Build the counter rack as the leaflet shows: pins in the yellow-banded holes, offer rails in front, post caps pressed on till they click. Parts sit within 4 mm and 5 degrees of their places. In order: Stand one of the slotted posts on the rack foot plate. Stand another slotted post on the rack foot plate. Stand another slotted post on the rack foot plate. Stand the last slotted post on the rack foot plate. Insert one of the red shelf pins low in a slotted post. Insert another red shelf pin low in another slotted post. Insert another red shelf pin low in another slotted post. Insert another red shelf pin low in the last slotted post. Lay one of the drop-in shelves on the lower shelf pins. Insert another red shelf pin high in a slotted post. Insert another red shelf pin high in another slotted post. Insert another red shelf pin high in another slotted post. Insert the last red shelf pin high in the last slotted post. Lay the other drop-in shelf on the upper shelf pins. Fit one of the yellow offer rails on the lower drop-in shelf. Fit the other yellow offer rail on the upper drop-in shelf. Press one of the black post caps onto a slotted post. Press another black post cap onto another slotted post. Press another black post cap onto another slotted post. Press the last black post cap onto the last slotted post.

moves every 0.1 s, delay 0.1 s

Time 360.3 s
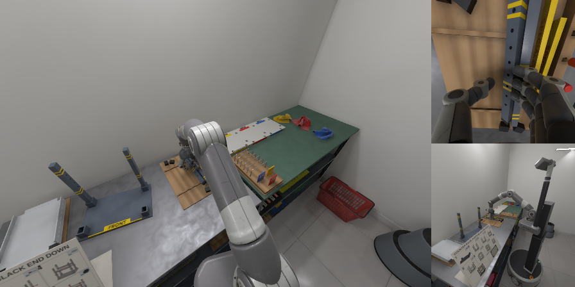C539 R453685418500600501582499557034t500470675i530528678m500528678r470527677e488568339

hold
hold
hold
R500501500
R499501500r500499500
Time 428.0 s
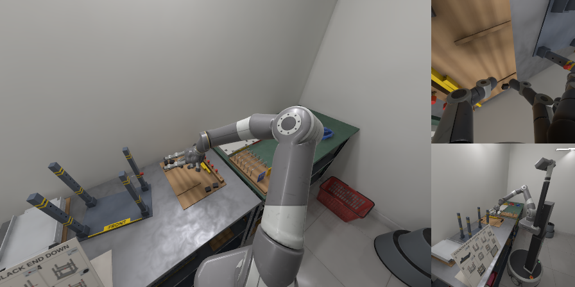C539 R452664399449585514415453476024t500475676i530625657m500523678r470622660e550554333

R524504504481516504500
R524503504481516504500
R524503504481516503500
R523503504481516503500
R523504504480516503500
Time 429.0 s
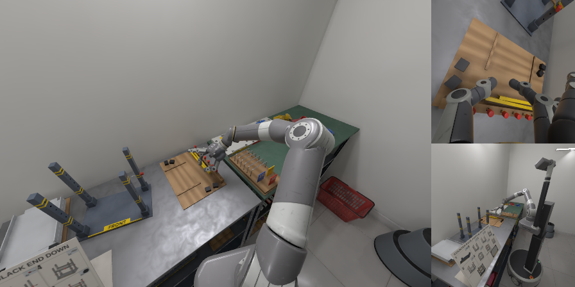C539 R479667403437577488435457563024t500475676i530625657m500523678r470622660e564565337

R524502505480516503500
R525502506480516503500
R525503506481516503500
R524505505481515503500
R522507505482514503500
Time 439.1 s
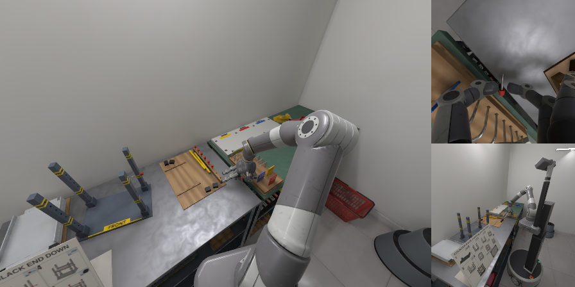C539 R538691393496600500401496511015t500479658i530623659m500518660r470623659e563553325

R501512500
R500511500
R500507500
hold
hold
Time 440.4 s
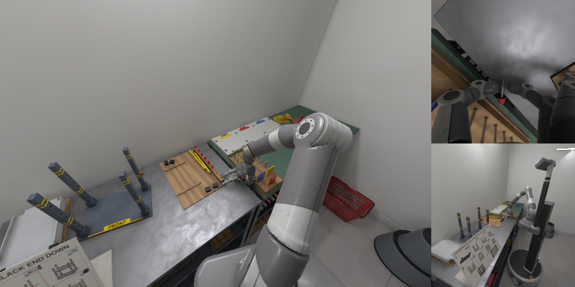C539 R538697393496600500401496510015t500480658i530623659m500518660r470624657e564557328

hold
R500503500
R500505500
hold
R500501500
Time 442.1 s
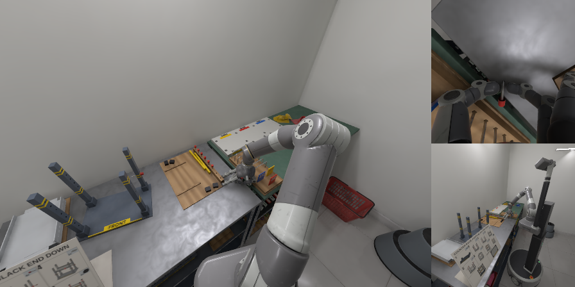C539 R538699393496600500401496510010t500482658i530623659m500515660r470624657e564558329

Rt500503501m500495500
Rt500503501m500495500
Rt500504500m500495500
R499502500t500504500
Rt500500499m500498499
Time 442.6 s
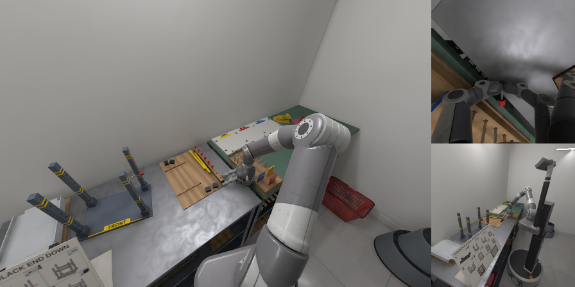C539 R538699393496600500401496510000t500487658i530623659m500509661r470624657e564558329

Rt500501499i500500499m500495497r500497503
Rt500502498i500496504m500494496r500493506
Ri500493506r500493506
Ri500492506r500492506
Ri500491507r500492506
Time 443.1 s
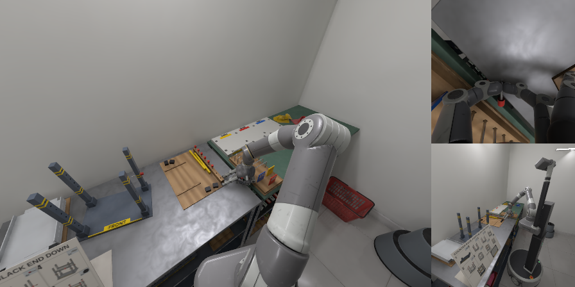C539 R538699393495600500401495510000t500486658i530621660m500508660r470619662e564558330

Ri500491507r500492506
Ri500492506r500492505
hold
R500500500501500500500
R501500499504500498500i500492506r500493504
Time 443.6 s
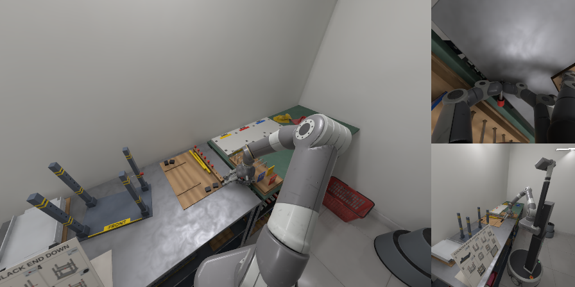C539 R538699393494600500401494510000t500486658i530619662m500508660r470610668e565558329

R502501498508500496500i500492506r500493504
R501500498509500496500
R501500498508501497500i500492506m500496498r500495503
R500501498505500497500
R500501499
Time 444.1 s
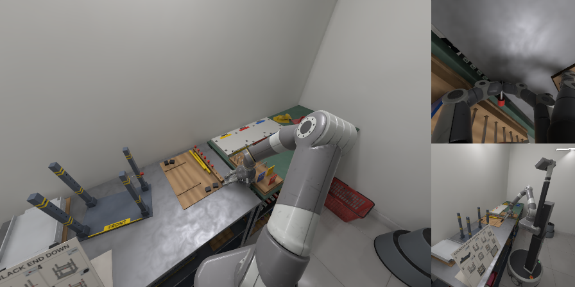C539 R538698393495599512401494511000t500486658i530619662m500508660r470602673e563553326

hold
hold
R501497498
R502493497
R503489495501500498500i500492506
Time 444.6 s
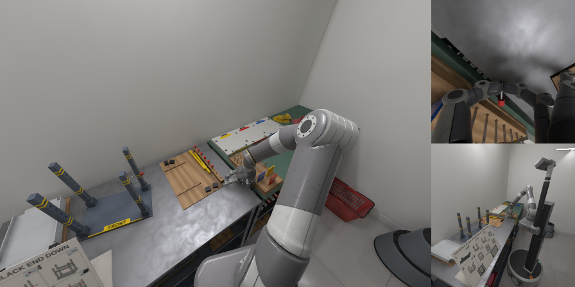C539 R538696392496599514401494510000t500486658i530615665m500508660r470600674e562552324

R503488493i500494504
R503487489500499499500
R501488486
R494492481499497500500i500498501
R486496477499494500500
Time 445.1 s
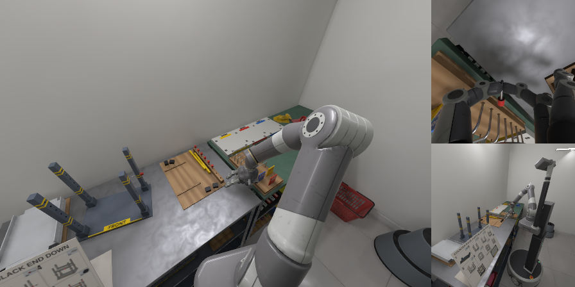C539 R539690387497599515401496509000t500486658i530608670m500508660r470600674e560546318

R482500475498493500500i500497501
R481501476498494500500
R480501475498494500500i500497502
R480501475498493501500i500496502
R480502475498493501500
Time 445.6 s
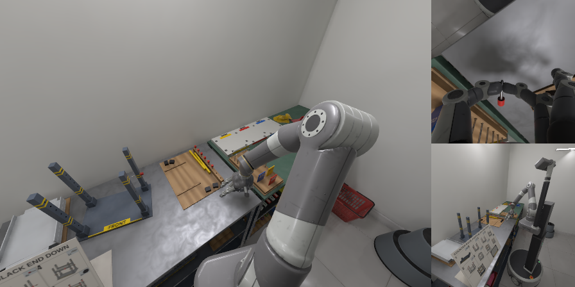C539 R529690373496599511400496497000t500486658i530604672m500508660r470600674e556541313

R481502475498493500500
R480501475498494500500
R481502476498494501500
R487508483499495501500
R493515490
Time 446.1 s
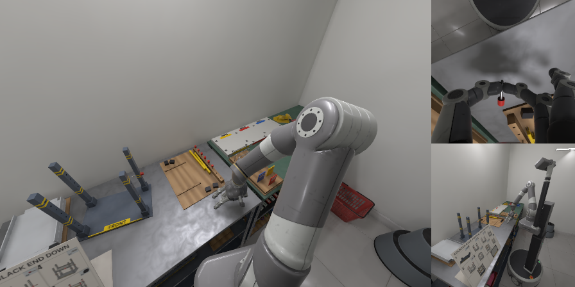C539 R518691360494599508401495484000t500486658i530600674m500508660r470600674e551538311

R496516496499499500500
R499513499
R501511500
R501509500
hold
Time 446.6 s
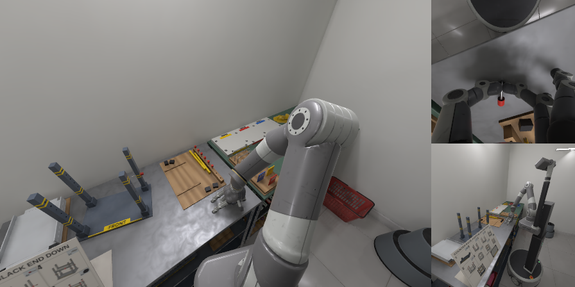C539 R517698358492599506402493483000t500486658i530603672m500508660r470600674e550542317

R499505499
hold
hold
R500500500500500500500
hold
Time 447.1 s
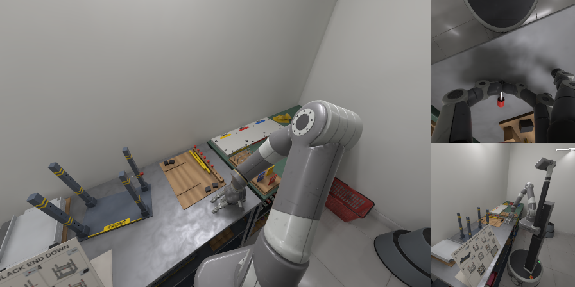C539 R517699358489599506402490483000t500487658i530604672m500508660r470601674e553543318

hold
hold
R499500500500500500500
hold
hold
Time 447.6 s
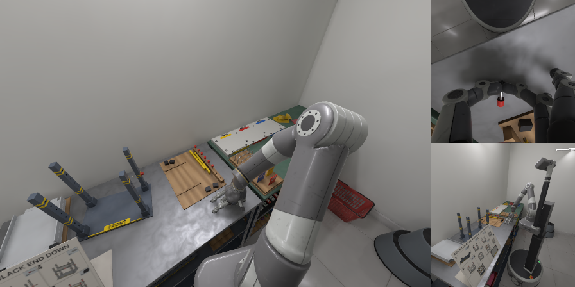C539 R517699358487599505402488483000t500487658i530602673m500508660r470600674e556544317

R500500500
hold
hold
hold
R500500500500500500500
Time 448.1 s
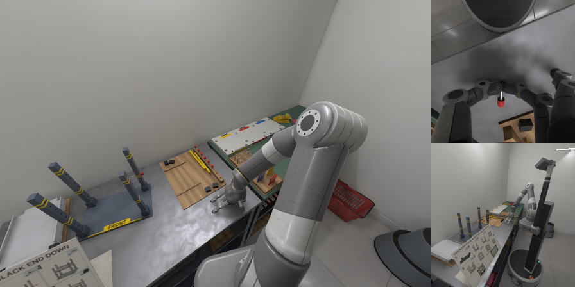C539 R517698358487599505402488483000t500487658i530602673m500508660r470600674e556544317

R500500500
hold
hold
hold
Rt500502499m500497498
Rt500501500i500499500m500499500
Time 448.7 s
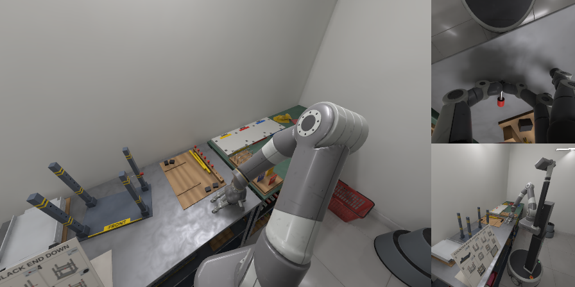C539 R517698358487599505402488483000t500487658i530602673m500508660r470600674e556544317

Rt500498500i500501500m500501500
Rt500497500i500501500m500503500
Rt500495500i500500501m500504500
Rt500493500i500504497m500509500r500506497
Rt500485500i500508495m500515500r500515491
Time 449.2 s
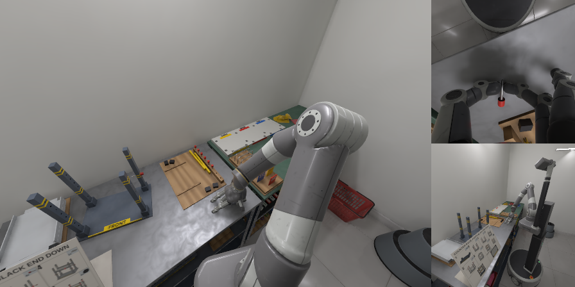C539 R517698358487599505402488483004t500483658i530603673m500511660r470600674e556544317

Rt500484500i500517488r500516490
Rt500486501i500516489m500508500r500513491
Rt500490501i500512490r500508493
Rt500493502i500506495r500506495
Ri500503497r500505496
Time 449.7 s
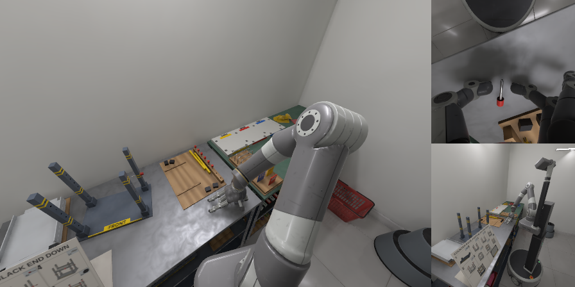C539 R517698358488599505402489483033t500468657i530621660m500524660r470618663e555543317

Rt500497502i500502498r500508493
Rt500499502i500501499r500505496
Rt500501502
Rt500502502
Rt500502502
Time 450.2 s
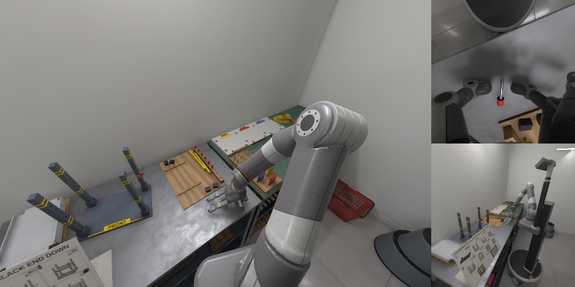C539 R517698358488599505402489483034t500467658i530624657m500524660r470624657e555543317

Rt500503502
hold
Rt500503501
hold
Rt500502501
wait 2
R500496500t500501500
R500490500500500500500
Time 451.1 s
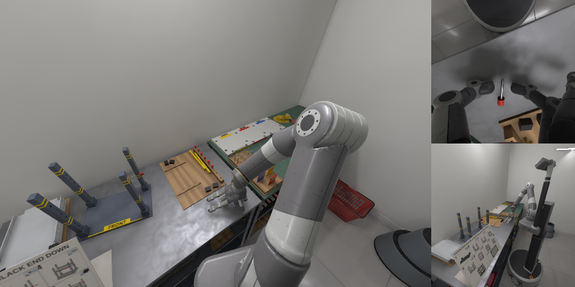C539 R517698358488599505402489483029t500472659i530624657m500524660r470625657e555543317

R499484504500500498500t500501499
R497481509501500495500t500501499
R497482513501500493500t500501499
R497484513501500493500
R498491507
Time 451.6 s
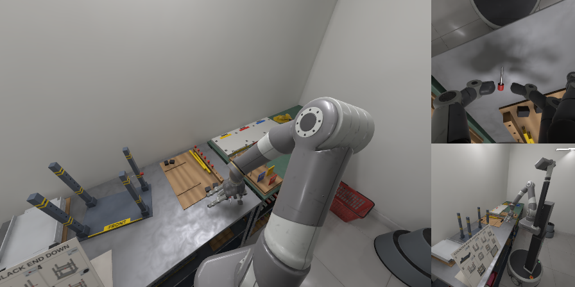C539 R517689362496600507401497483028t500473658i530624657m500524660r470625657e551539311

R499497502
hold
hold
R499495501500504501500
R497491502501510503500
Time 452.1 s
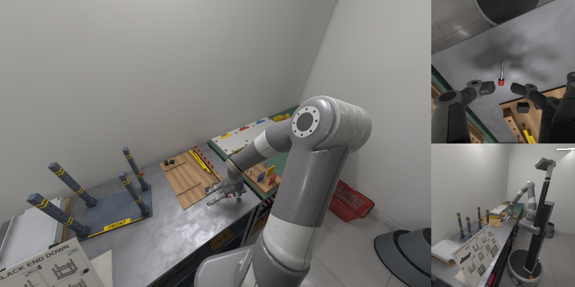C539 R516687363498600507401499484028t500473658i530624657m500524660r470625657e548538311

R496494503502517505500
R494500503502522507500
R493505504502524508500
R494507505502525508500
R495507504503525507500
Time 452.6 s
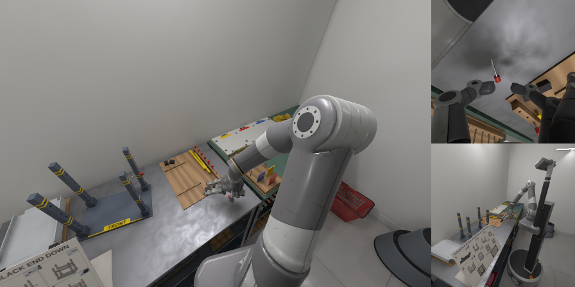C539 R513686366490599513403488521028t500473658i530624657m500525660r470625657e547536308

R496506504503525506500
R499504504503525506500
R502503504503525506500
R505501504503526505500
R507499505503526504500
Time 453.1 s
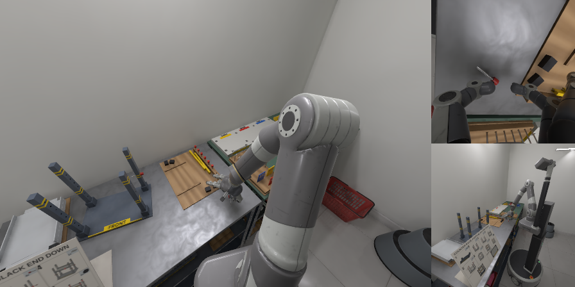C539 R512689368487596523427475563028t500473658i530624657m500525660r470625657e540535309

R509497505502525503500
R512496505502525502500
R513495505501525501500
R511494504500525501500
R509494505499525501500
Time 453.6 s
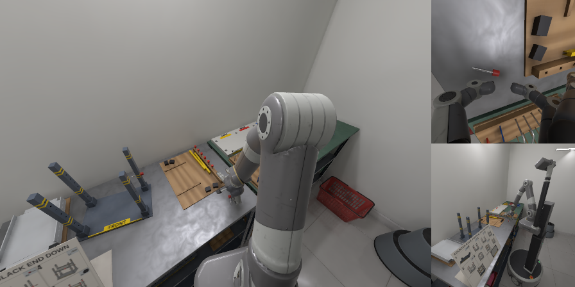C539 R518687371496595530467470589028t500473658i530624657m500525660r470625657e529533307

R507494505498526501500
R505495504497526501500
R503496503496525502500
R502497502495525502500
R500497502494525502500
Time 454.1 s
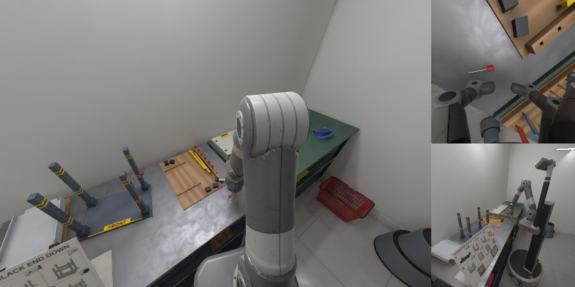C539 R522684373506597525516475596028t500473658i530624657m500525660r470625657e518533305

R498497502494525503500
R498498501495525503500
R498499500495525503500
R497498499496525504500e498503505
R497499497497526504500
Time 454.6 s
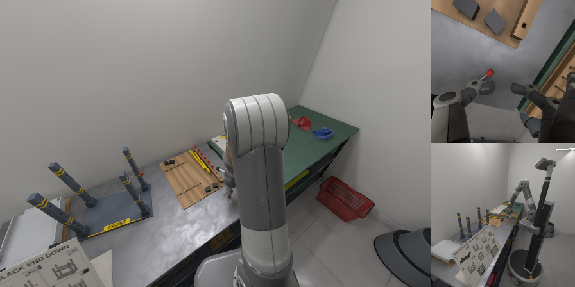C539 R521683373508599511561486578028t500473658i530624657m500525660r470625657e512535308

R497499496497526504500
R495500495497525504500
R495501495497525504500
R496503495498525504500
R496506495498523503500
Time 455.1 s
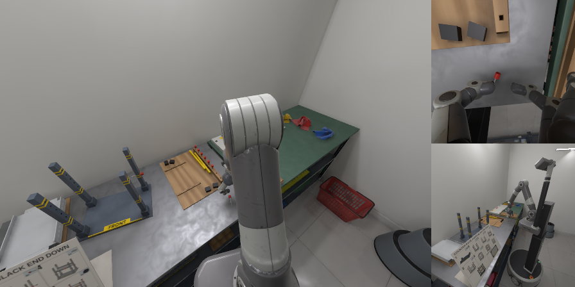C539 R518683371504600502592496539028t500473658i530624657m500525660r470625657e511536309

R496511495499518502500
R498513497499511502500
R499509498500505501500
hold
R500500499500500500500
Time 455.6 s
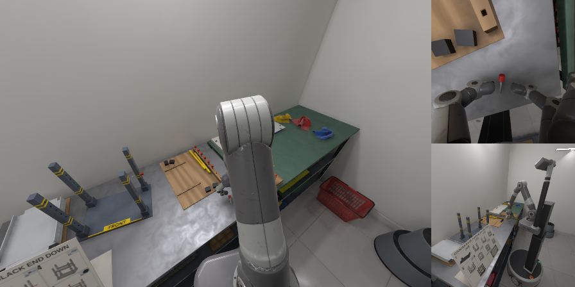C539 R517688369501600500599499516028t500473658i530624657m500525660r470625657e509538313

hold
R500501501
R499508500500500501500
R499515499
R500517499
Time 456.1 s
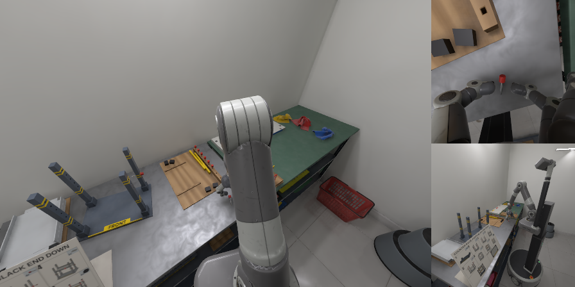C539 R517691369500600500599500516028t500473658i530624657m500525660r470625657e509539314

R500514499
R500512499
R500510500
R500506501
R500502500
